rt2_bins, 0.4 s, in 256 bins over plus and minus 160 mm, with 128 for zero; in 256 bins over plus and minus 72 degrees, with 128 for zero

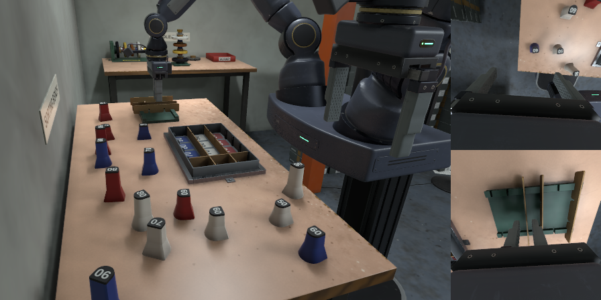R 460 -383 64, 0 0 -100, 0 -100 0, 22. L 341 399 229, 0 0 -100, 0 -100 0, 110. Base. Camera 643 700 364, -34 -85 -41, -93 35 5

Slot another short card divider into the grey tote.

0 128 126 110 128 128 127 203 128 128 128 128 128 128 0 128 128 128
